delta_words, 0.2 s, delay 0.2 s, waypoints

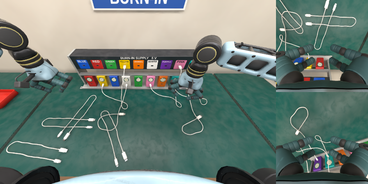R 209 352 270, 1 100 -1, -91 1 42, 34, tips 19 -25 110, 19 25 110, -19 25 109, -19 -25 109. L -348 310 271, 0 100 0, -100 0 -1, 34, tips 19 25 110, 19 -25 109, -19 -25 109, -19 25 110. Base. Head 0 50. Camera 521, 0 77 64, 100 0 0

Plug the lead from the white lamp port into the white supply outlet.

R left 82 down 25 near 3 cw 14 tipleft 1t500500500i500500500m500500500r500499500 L down 1 tipaway 0 open 1t500500500i500500500m500500500r500500500 B500500500 E500500
